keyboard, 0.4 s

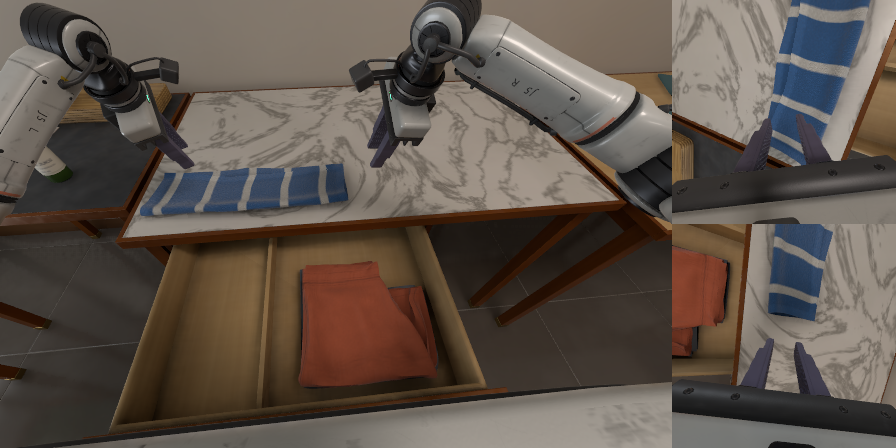R 83 328 445, -16 93 34, -9 -36 93, 34. L -336 349 470, -3 93 37, 43 35 -83, 40. Base. Head -5 52. Camera 635, 0 79 62, 100 0 0

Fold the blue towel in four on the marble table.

R> d54 r13 s40 i1 L> d62 w3 i1 q12 l5 z3
